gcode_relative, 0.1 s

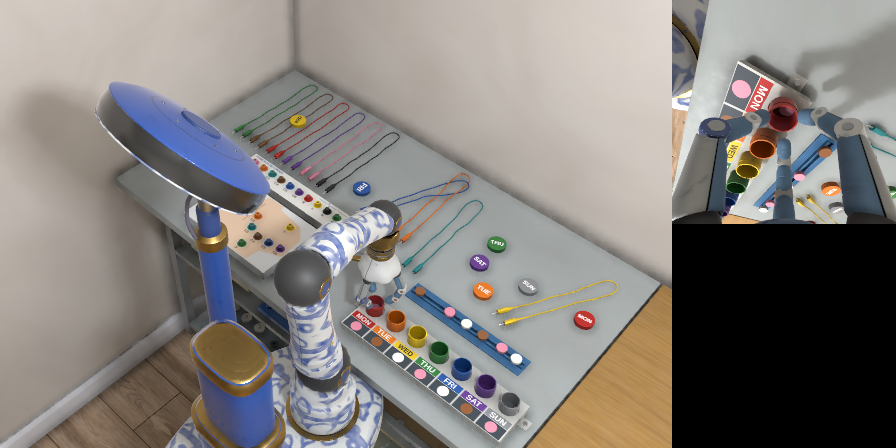R 293 53 65, 0 -1 -100, 100 -1 0, 38, tips 0 -27 147, 23 13 147, -23 14 147. Base. Camera -616 -625 1487, 52 46 -73, 68 -74 2

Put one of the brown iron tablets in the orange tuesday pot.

G91 G1 X16.4 Y-5.0 Z2.5 A0.0 B0.0 C0.0 S64.5
M100 (thumb) 0.0 -6.3 0.0
M100 (index) 4.9 2.5 0.0
M100 (middle) -4.9 3.3 0.0
